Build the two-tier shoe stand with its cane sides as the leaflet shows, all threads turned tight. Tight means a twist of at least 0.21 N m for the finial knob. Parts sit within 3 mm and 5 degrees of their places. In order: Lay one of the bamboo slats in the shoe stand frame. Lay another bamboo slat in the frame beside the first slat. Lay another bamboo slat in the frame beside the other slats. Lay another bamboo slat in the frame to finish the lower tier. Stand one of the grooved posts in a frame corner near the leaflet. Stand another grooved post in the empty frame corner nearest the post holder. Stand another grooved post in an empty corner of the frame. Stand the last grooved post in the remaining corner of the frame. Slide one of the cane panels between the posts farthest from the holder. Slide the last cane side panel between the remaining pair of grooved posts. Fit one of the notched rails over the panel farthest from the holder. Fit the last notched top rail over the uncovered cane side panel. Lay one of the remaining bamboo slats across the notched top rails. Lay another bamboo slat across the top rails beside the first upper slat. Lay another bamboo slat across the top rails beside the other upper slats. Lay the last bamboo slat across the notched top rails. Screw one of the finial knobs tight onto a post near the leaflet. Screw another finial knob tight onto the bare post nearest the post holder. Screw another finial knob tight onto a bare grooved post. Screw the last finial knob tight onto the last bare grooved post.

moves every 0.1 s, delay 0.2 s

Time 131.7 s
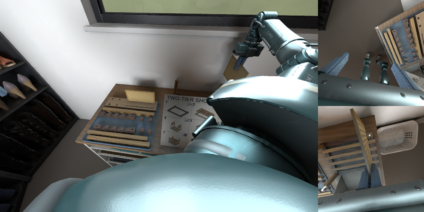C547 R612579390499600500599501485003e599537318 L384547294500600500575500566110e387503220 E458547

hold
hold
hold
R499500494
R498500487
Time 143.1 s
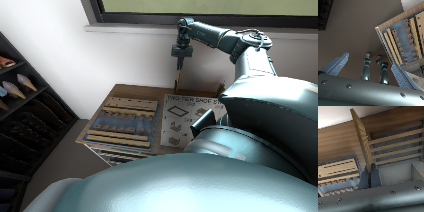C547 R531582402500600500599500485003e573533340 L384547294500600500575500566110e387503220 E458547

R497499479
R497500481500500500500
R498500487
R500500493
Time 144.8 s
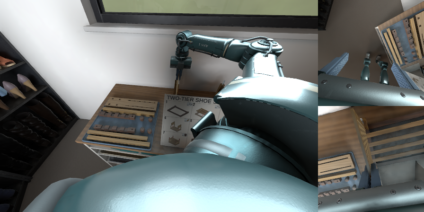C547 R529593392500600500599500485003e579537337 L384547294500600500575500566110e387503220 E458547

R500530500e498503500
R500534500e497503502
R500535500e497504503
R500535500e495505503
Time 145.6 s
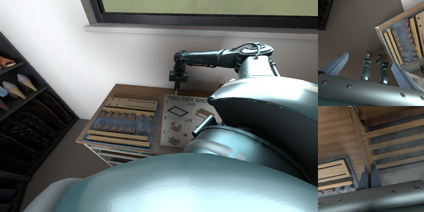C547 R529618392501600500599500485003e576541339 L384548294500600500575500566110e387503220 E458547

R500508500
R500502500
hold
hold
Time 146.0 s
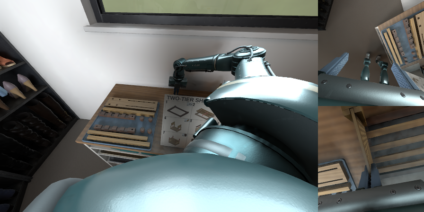C547 R529624392500600500599500485003e575542339 L384548294500600500575500566110e387503220 E458547

R500501500500501500517
hold
hold
hold
R500493500
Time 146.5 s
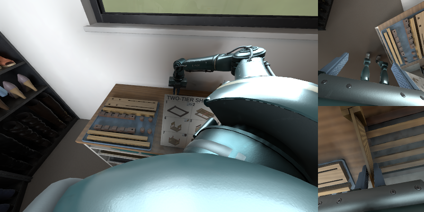C547 R529624392501600500599500484020e575542339 L384548294500600500575500566110e387503220 E458547

R500482500
R495469498500497500516
R488458493500494500500
R474465486500488500500
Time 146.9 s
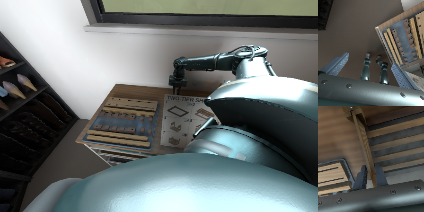C547 R529619392500600500599500485020e576540338 L384548294500600500575500566110e387503220 E458547

R458488477500481500500
R448508472500476500500e477499513
R446516471499475500500e470500515
R447518471499475500500
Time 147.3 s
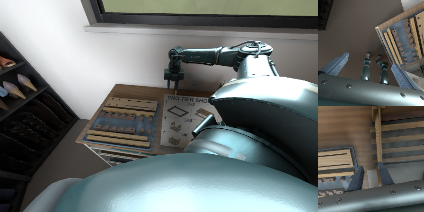C547 R512610383500600501599500512036e572539341 L384548294500600500575500566110e387503220 E458547

R447519471500475500500
R447519471500475500500
R447519471500475501500
R447519471500476501500
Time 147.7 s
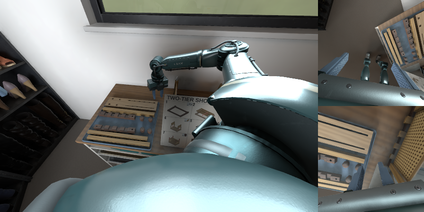C547 R492617373501600500590499544036e556541347 L384547294500600500575500566110e387503220 E458547

R447518471500476500500e452509504
R447518472500476500500e448507501
R447519472500475501500
R447519472500475501500
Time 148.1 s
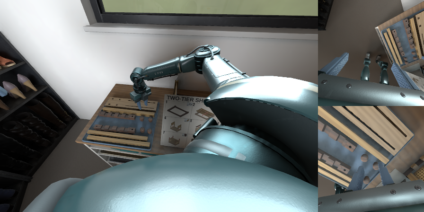C547 R468625360501600500568499573036e534545349 L384547294500600500575500566110e387503220 E458547

R447518471500476500500
R448518472500476500500
R451518474500477501500
R460515478500482501500
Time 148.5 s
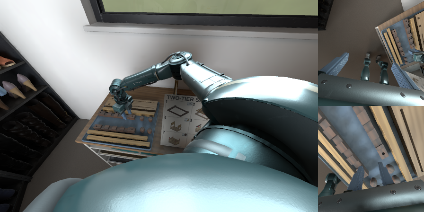C547 R442634346501600500532500595036e511551343 L384547294500600500575500566110e388503220 E458547

R473511485501488501500
R485507493501493501500
R494503498500497500500
hold
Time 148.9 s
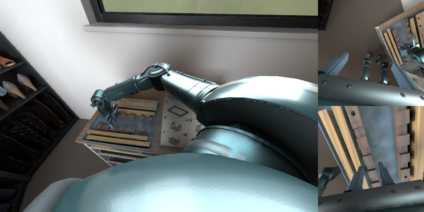C547 R430639339500600500513500599036e499556336 L384547294500600500575500566110e388503220 E458547

hold
hold
hold
R500508500
R500517500
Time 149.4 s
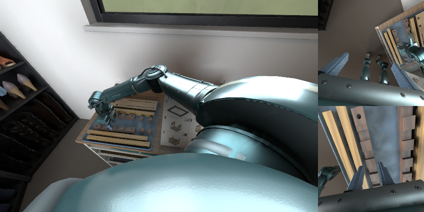C547 R429639339500600500511500599036e498556336 L384547294500600500575500566110e387503220 E458547

R500519500
R500515500
R500509499
R500503500
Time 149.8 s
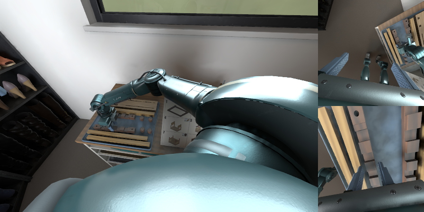C547 R429646339501600500511500599036e497560334 L384547294500600500575500566110e388503220 E458547

hold
R500500500500500500464
hold
hold
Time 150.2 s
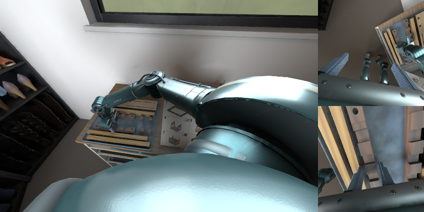C547 R429647339500600500511500599032e497561334 L384547294500600500575500566110e387503220 E458547

hold
hold
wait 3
R501488501
R504474501500501500500
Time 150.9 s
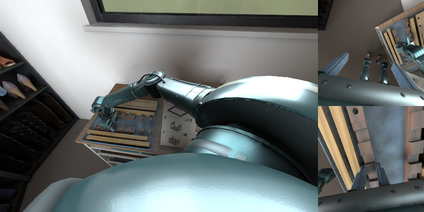C547 R429647339500600500511500599025e497561334 L384547294500600500575500566110e387503220 E458547

R511458503500503500500
R519449505500505500500
R528445509500507500500
R535446510500508500500e540464520
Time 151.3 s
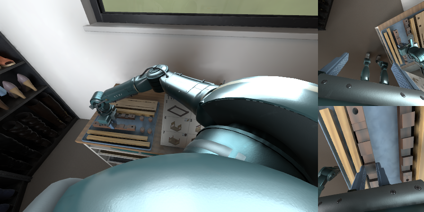C547 R432634340500600500514500599025e504551340 L384547294500600500575500566110e388503220 E458547

R538448511499509499500
R538448511499510499500
R537448511499510499500
R537447511500509499500
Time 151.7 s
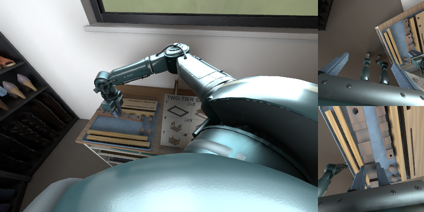C547 R447611344500600500526500596025e522537348 L384547294500600500575500566110e387503220 E458547

R537447510500509499500
R538448511500510499500
R541452512500511499500
R545457513499511500500
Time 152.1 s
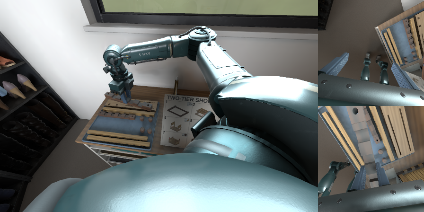C547 R465586349500600501542499591025e540528348 L384547294500600500575500566110e387503220 E458547

R553471515499513500500
R559485517500515499500e554501487
R561494518500516499500
R562498518499516499500
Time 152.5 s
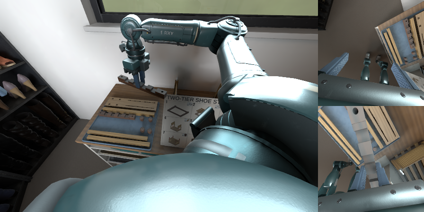C547 R484573354499600500556500583025e561526344 L384547294500600500575500566110e387503220 E458547

R563500519500516499500
R563500519500516500500
R562500519500516500500
R562500519500515499500
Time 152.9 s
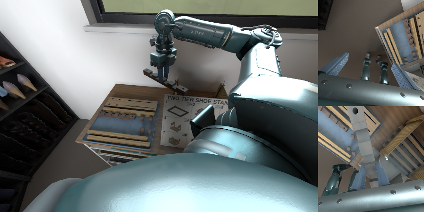C547 R511572362500600500574500567025e582533334 L384548294500600500575500566110e387503220 E458547

R562499519500515499500
R562499519500516500500
R562500518500516500500
R563501518500516499500e516511479
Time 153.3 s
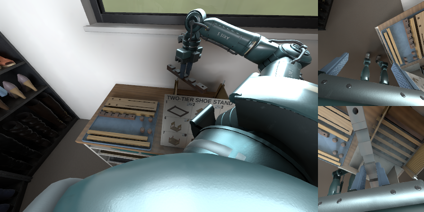C547 R538572370500600500588500548025e595539323 L384548294500600500575500566110e387503220 E458547

R562504519500516499500e512510484
R561509519500515499500e509508487
R560514518500515499500e508508487
R560517518501515500500
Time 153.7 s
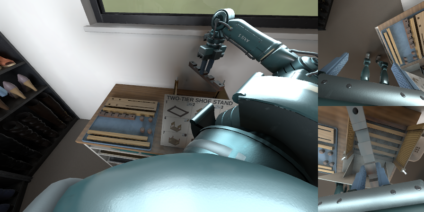C547 R565574377500600499597501526025e601543315 L384548294500600500575500566110e387503220 E458547

R559519519501515500500
R559519519500515499500
R557518518500514499500
R552517516501513499500
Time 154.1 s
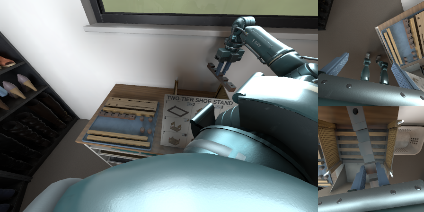C547 R594582385499600499600501500025e602544313 L384547294500600500575500566110e387503220 E458547

R539513512501510499500
R525508509501506499500
R512503505500503499500
R503500502500501499500
